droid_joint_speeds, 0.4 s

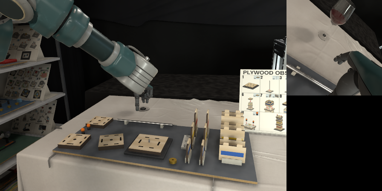R joints 43 30 -51 68 30 -52 34, 677 -189 125, 0 -1 -100, 100 -1 0, 96, tips 15 -12 123, 24 105 124, 6 106 125, -10 40 66, -22 39 60. Torso joints 798. Base. Camera -344 -565 498, 90 32 -29, 32 -95 -5

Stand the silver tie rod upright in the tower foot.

[-0.03, -0.04, -0.01, -0.09, -0.02, 0.08, -0.01, 0.00, 0.000, 0.012, 0.002, 0.001, -0.021, 0.003, 0.000, -0.013, 0.000, 0.000, 0.000, 0.000, 0.000, 0.000, 0.000, 0.000, 0.000, 0.000, 0.000]
